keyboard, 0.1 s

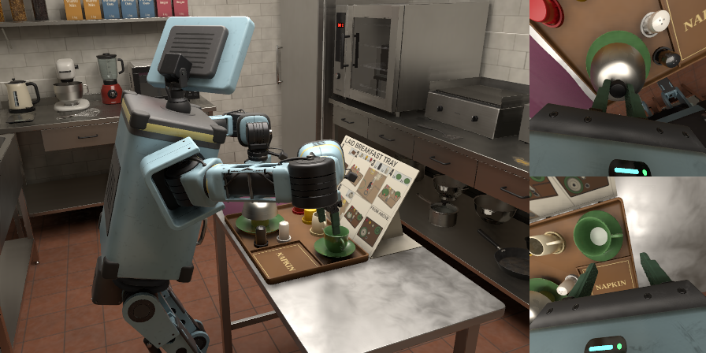R 170 606 1178, 16 99 6, 35 0 -94, 76. L -34 604 1416, 0 100 -1, -42 -1 -91, 27. Base. Camera 742, -1 36 93, 100 3 0

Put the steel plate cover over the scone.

L> f8 x15
